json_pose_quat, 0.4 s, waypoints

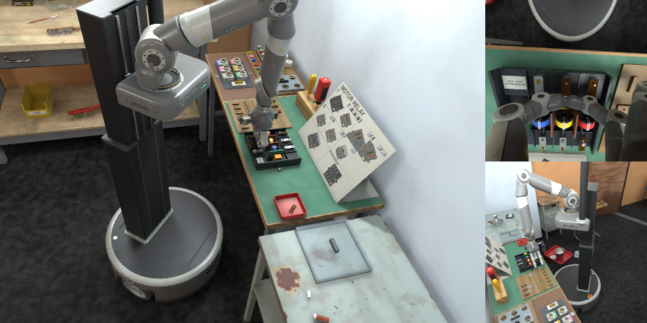R 335 269 46, 0 0 -100, -66 75 0, 1, tips 0 -14 159, 30 119 162, 0 10 161, -30 121 160. Base. Camera 702 -803 1081, -26 65 -72, 89 45 9
{"arm": {"position": [0.335, 0.269, 0.046], "rotation": [0.001, -0.355, 0.935, 0.002], "gripper": 0.001, "thumb": [0.000, -0.014, 0.159], "index": [0.030, 0.119, 0.162], "middle": [0.000, 0.010, 0.161], "ring": [-0.030, 0.121, 0.160]}, "base": [0.000, 0.000, 0.000]}

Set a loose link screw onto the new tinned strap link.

{"arm": {"position": [0.335, 0.269, 0.050], "rotation": [0.001, -0.353, 0.936, 0.002], "gripper": 0.000, "thumb": [0.000, -0.010, 0.156], "index": [0.030, 0.117, 0.163], "middle": [0.000, 0.002, 0.157], "ring": [-0.030, 0.118, 0.163]}}
